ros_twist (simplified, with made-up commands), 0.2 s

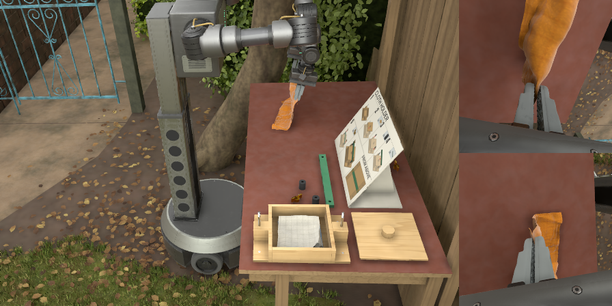R 447 -74 980, -22 -1 -98, -98 -2 22, 2. L 442 168 980, -22 0 -98, -98 -2 22, 7. Base. Camera 359 -1811 1968, -10 80 -59, 99 9 -5

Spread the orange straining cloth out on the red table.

right_twist: {linear: {x: 0.085, y: -0.001, z: -0.074}, angular: {x: 0.00, y: -0.02, z: -0.04}}
right_gripper: {position: 0.003}
left_twist: {linear: {x: 0.085, y: 0.004, z: -0.077}, angular: {x: 0.00, y: -0.07, z: 0.00}}
left_gripper: {position: 0.007}
cmd_vel: {linear: {x: 0.000, y: 0.000}, angular: {z: 0.00}}
